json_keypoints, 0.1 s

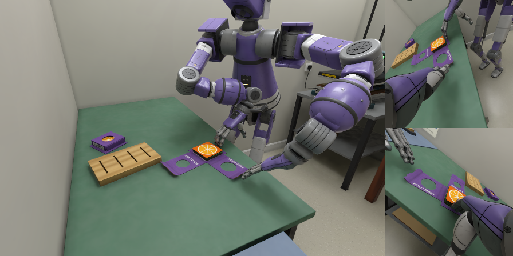R 273 45 22, -3 1 -100, 89 -46 -3, 96, tips 15 -24 117, 21 117 118, 4 117 119, -13 118 115. L 492 288 34, 3 19 -98, 15 97 20, 29, tips 55 -104 75, 27 -143 97, 4 -153 102, -17 -145 98. Base. Camera 1069 348 491, -75 -49 -44, -55 84 0
{"right": {"points": [276.0, 43.8, 142.1, 221.3, 71.7, 23.9, 324.1, 18.2, 20.5], "thumb": [15.0, -23.6, 116.6], "index": [21.3, 116.9, 117.6], "middle": [4.1, 117.0, 118.9], "ring": [-12.9, 117.9, 114.7]}, "left": {"points": [488.7, 265.3, 151.5, 496.1, 312.4, 38.7, 488.7, 264.5, 29.0], "thumb": [55.1, -103.9, 74.7], "index": [27.1, -143.4, 96.8], "middle": [4.5, -153.1, 102.1], "ring": [-17.3, -144.9, 97.6]}, "base": [0.0, 0.0, 0.000]}

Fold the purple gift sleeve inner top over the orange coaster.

{"right": {"points": [276.1, 43.7, 130.0, 221.5, 71.6, 11.7, 324.4, 18.1, 8.5], "thumb": [15.0, -23.8, 116.5], "index": [21.3, 116.4, 118.1], "middle": [4.2, 116.5, 119.2], "ring": [-12.8, 118.0, 114.7]}, "left": {"points": [487.4, 263.4, 138.2, 494.9, 310.7, 25.4, 487.5, 262.4, 15.6], "thumb": [55.0, -104.0, 74.1], "index": [26.7, -144.1, 96.8], "middle": [4.5, -153.0, 102.6], "ring": [-17.3, -145.0, 97.5]}, "base": [-0.1, 0.2, 0.000]}
